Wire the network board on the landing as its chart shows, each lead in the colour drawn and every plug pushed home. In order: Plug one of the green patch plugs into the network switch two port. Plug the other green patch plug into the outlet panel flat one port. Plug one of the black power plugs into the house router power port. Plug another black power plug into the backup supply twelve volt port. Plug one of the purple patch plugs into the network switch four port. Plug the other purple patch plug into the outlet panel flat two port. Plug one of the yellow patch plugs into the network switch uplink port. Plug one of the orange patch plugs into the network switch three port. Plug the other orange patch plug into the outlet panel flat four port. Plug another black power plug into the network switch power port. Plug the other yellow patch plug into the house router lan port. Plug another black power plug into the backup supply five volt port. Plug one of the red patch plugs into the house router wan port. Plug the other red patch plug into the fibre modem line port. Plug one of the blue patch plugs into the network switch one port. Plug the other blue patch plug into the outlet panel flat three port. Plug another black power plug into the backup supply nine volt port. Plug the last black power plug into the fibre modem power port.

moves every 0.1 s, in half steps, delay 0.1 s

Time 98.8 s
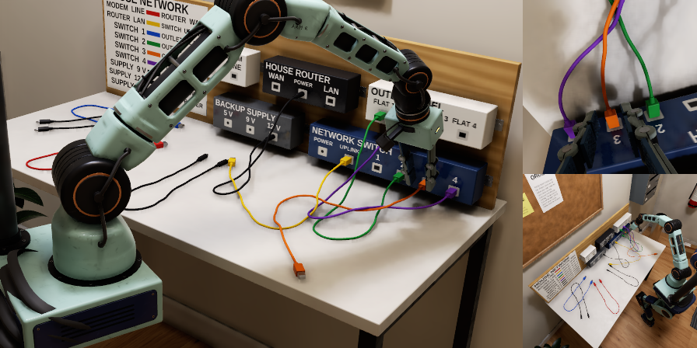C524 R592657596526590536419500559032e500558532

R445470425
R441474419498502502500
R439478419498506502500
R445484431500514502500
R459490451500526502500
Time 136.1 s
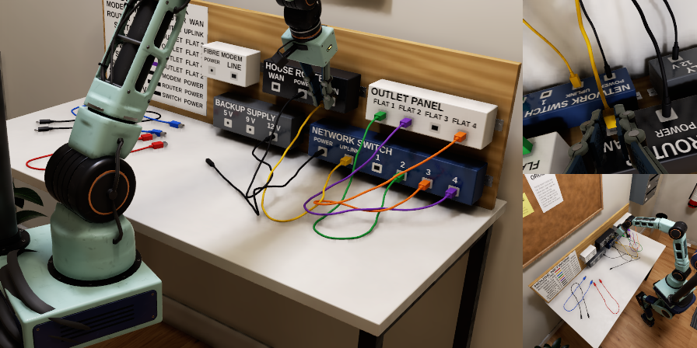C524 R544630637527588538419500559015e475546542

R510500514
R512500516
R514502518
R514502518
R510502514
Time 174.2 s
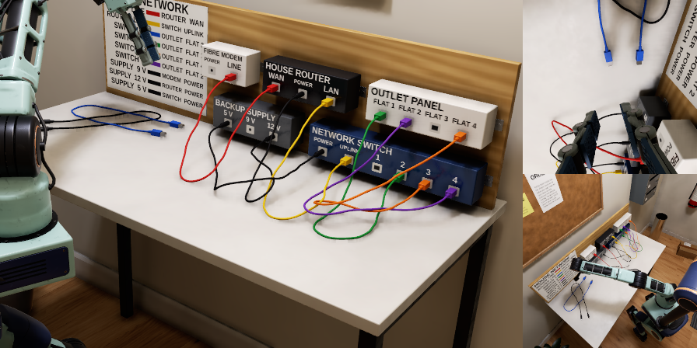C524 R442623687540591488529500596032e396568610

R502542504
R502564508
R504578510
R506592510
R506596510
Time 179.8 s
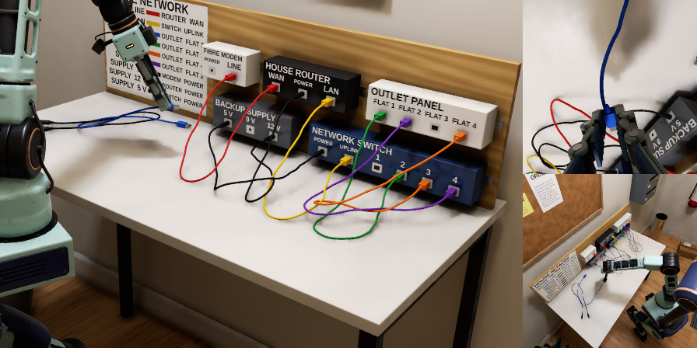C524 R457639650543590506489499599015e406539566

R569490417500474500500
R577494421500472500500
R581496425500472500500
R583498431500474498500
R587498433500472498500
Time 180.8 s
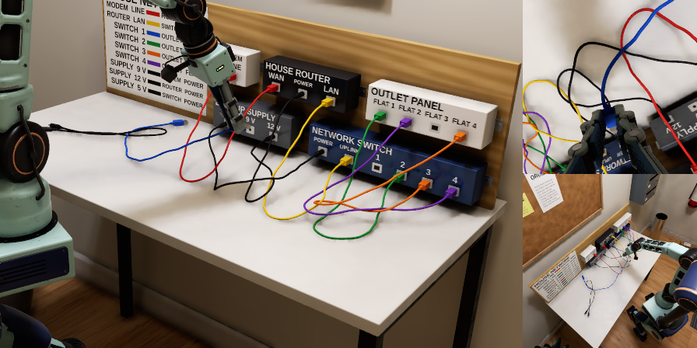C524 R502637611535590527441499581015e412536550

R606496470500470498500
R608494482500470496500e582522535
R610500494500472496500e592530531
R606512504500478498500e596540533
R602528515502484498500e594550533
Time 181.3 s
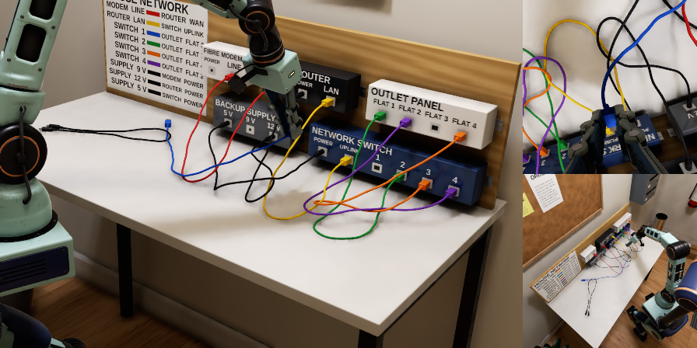C524 R528636605528590534424499565015e430541559

R590546525502492496500
R582562531
R578572531
R576570525
R574560515
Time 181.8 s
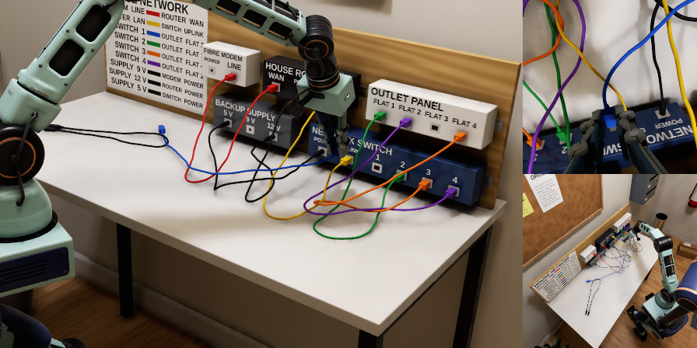C524 R555652612525590536419499558015e458561569

R566544511
R550526515
R534512514
R516504510
hold
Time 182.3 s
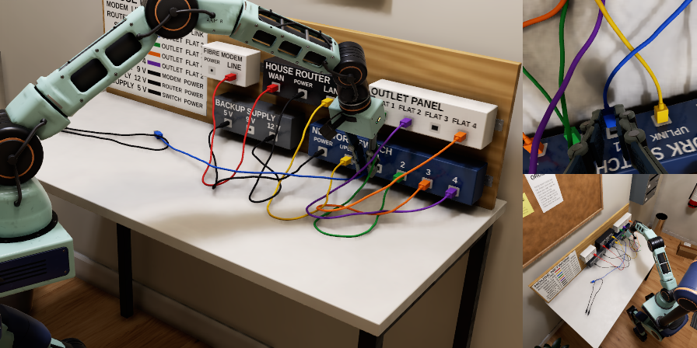C524 R569661615526590536419499558015e468573571

R500500502500500500500
hold
hold
R500502500
R502506502
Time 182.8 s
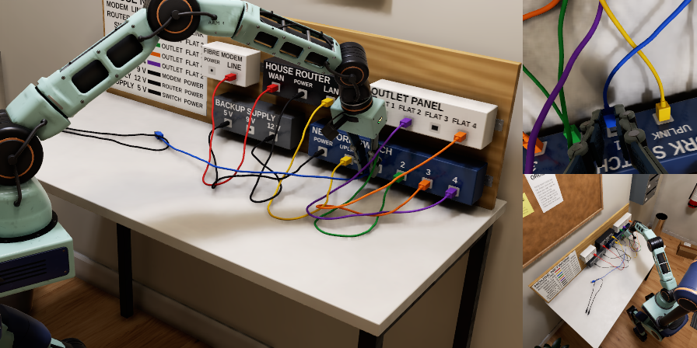C524 R569661616526590536419500559015e468573571

R504506504
R506502506
R506500508
R506500510
R506500508
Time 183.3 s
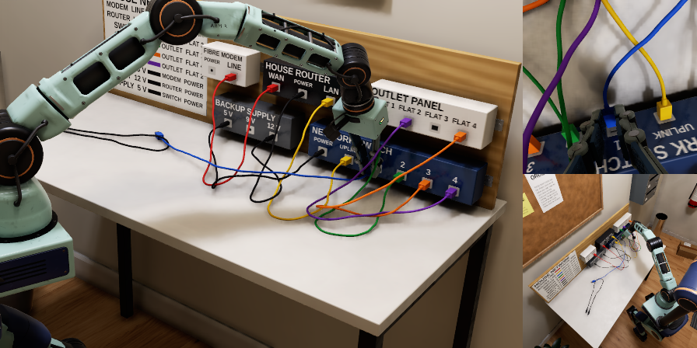C524 R570661617526590536419499559015e469575572

R506500508
hold
hold
hold
R508500510
R512500516
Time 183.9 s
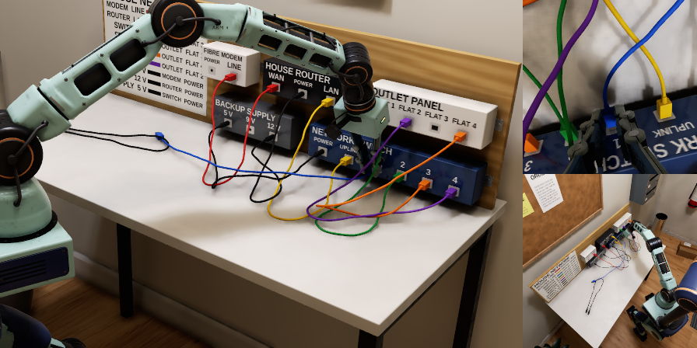C524 R571661618525590536419499559015e470576573

R512500516
R514500518
R514502518
R514502518
hold
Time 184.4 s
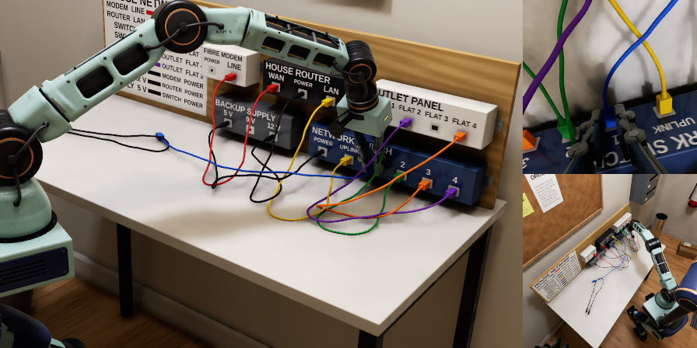C524 R572661619524590535419499558015e472579574

R510502512
R506502508
R504502504
R500502500
R498502498
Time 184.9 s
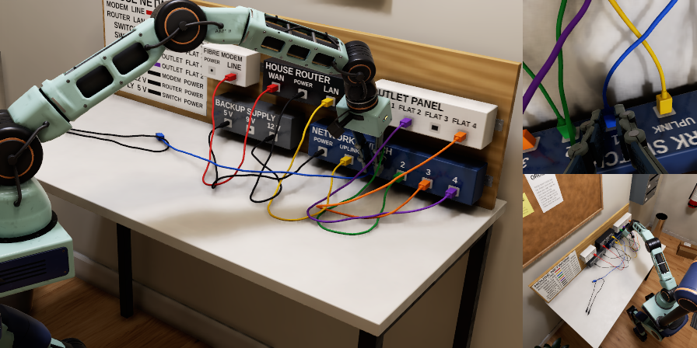C524 R572661619525590536419499559015e471577573

hold
hold
hold
R498500498500500502511
hold
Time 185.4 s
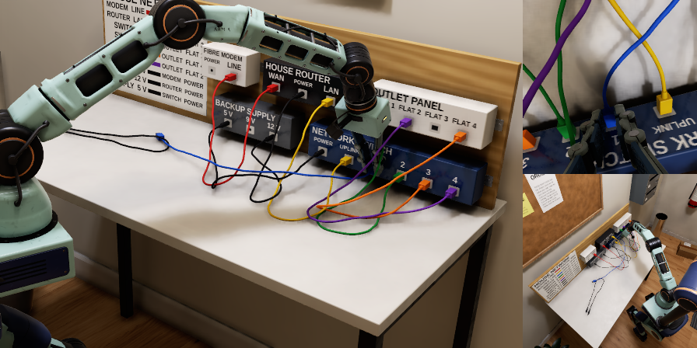C524 R572661619526589536419500559015e470577573

hold
hold
R496494494
R486480482
R470464472
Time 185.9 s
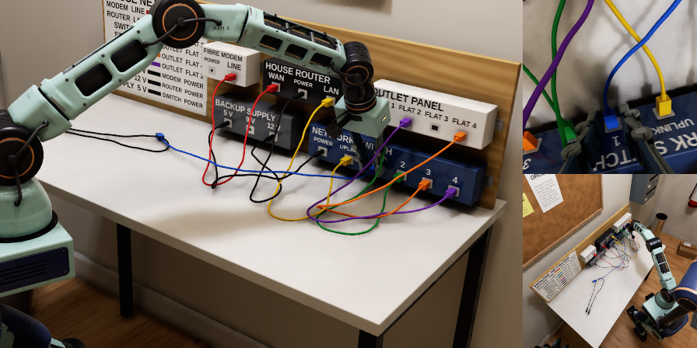C524 R570660617526590536419499559026e469574572

R454450467
R438444473e440430489
R424442483
R414442487498498500500
R410444479498494502500
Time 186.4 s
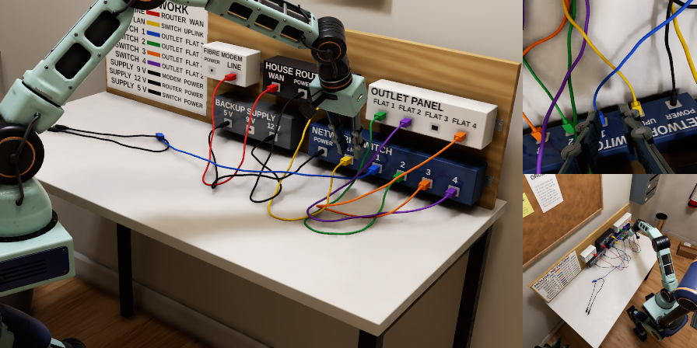C524 R553645611526589537419500558026e452555567

R410448475498486502500
R410452473498476502500
R406458481498468502500
R402470495498464502500
R402480513500462502500
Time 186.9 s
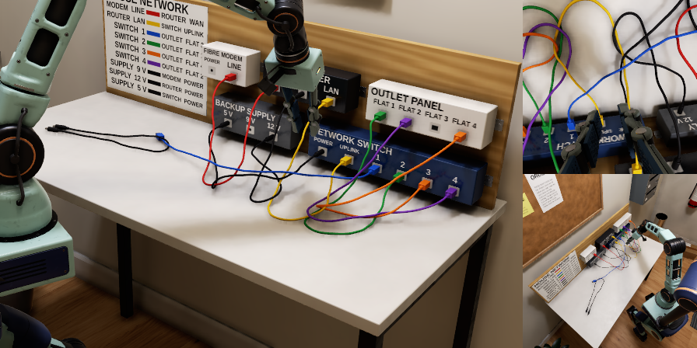C524 R530633605519590540409501542026e437544558

R402488529500462502500
R405496539498462502500
R407504547498462502500
R411508551498462502500
R411508553498462502500
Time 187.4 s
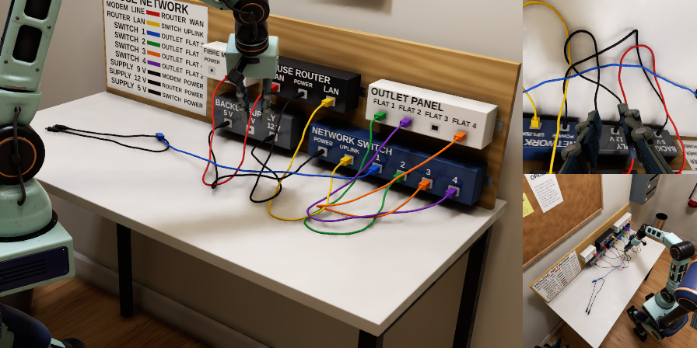C524 R502632616503590544400501505026e424538553

R411510555500462502500
R415510557500464502500
R417512561500464502500
R417512563500462500500
R421514565500464500500
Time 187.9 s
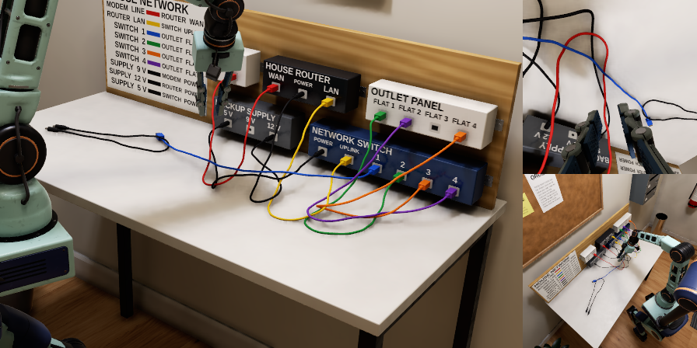C524 R479635632487590541405500470026e421538556

R425514567500464500500
R425516573500462500500
R429518573500464500500
R433518579500464500500
R435520581500464500500e519524558
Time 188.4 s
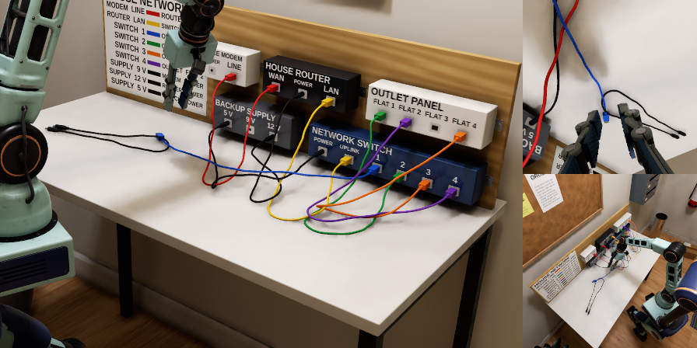C524 R459639652474591533420500439026e425542566

R437522581502464500500e519530564
R439526581502464500500
R443534577502464500500
R445544575502464500500
R453554565500468500500
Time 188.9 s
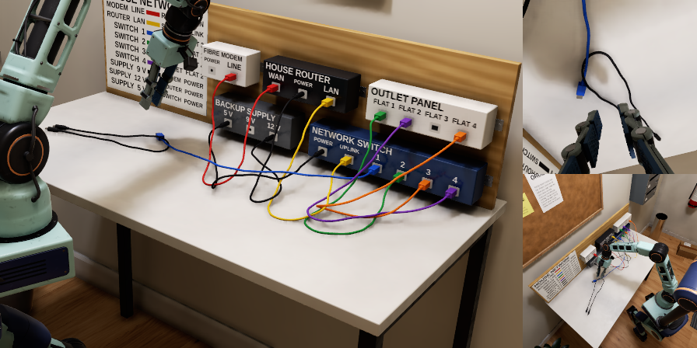C524 R442648674464591522446500416026e431552584

R467562548500474500500
R482560528502482500500
R492552512502490500500
R498532504
R500514500502500500500
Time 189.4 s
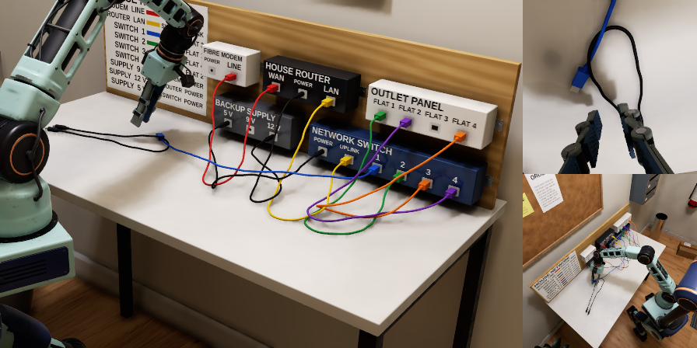C524 R437662681461591516460499408026e435561595

hold
hold
hold
R502516504
R504532508500502498500
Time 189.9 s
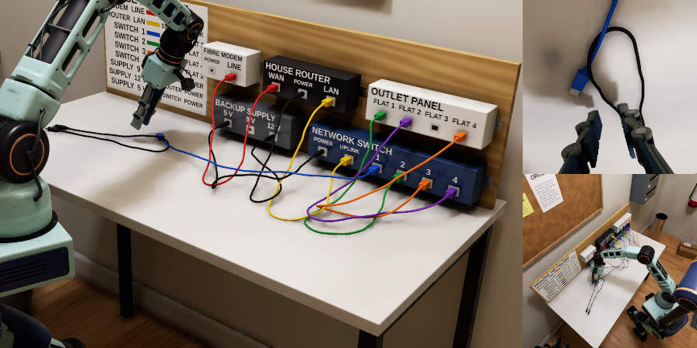C524 R437663681461591517460500408026e435561595

R502536506
R500530502
R502522500
R502514500
R500506500
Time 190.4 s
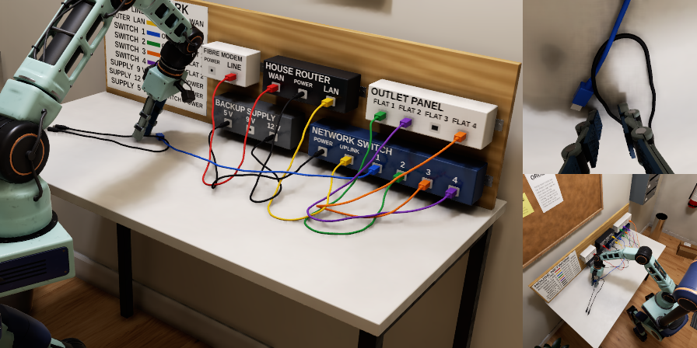C524 R438671682462591517459500409026e437565598

hold
hold
R500502500500500500474
hold
hold
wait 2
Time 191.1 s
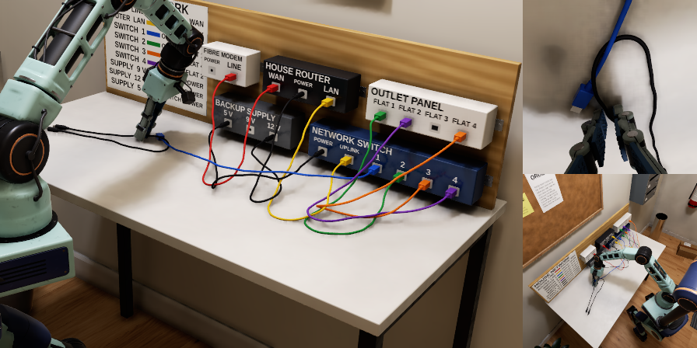C524 R438671682462591517459500409004e437565598

hold
hold
hold
hold
hold
R500482500500502500500
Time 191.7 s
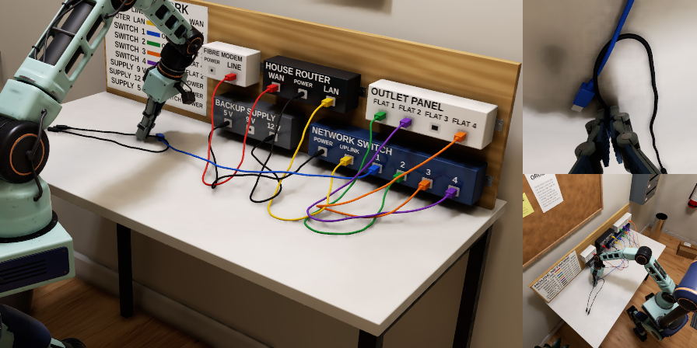C524 R438671682462591517459500409003e437565598

R502466502500506500500
R508462504500514500500
R514468506500522502500e484480488
R524474510500530502500
R532480514500532500500
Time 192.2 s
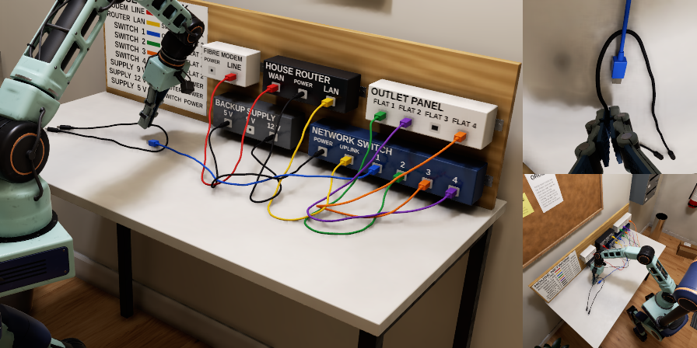C524 R441662683465591524445500417003e434560594

R536488515500534500500
R538492517500534500500
R538498517500534500500
R538504519500534498500
R536512515500534498500
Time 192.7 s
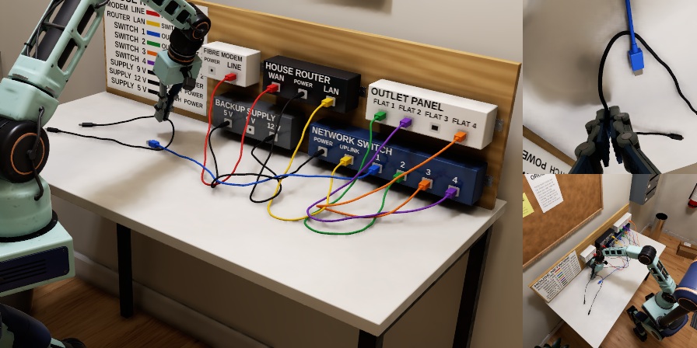C524 R451661688474591533421500438003e433559594

R532518510502532500500
R528526506502530500500
R520528502500524500500
R512530498500514500500
R510528496500506498500
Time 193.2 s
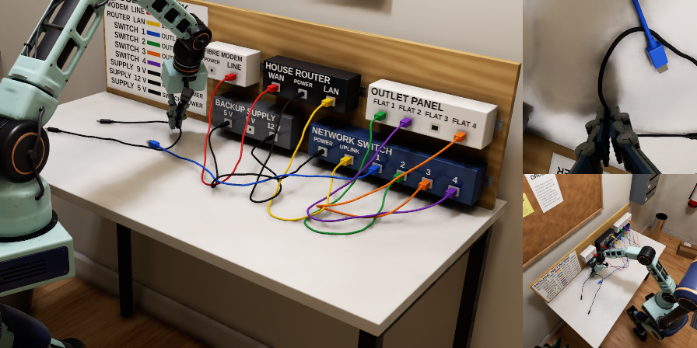C524 R457667690482590539409500458003e433560595

R506520496
hold
hold
hold
R500500500500500502529
hold
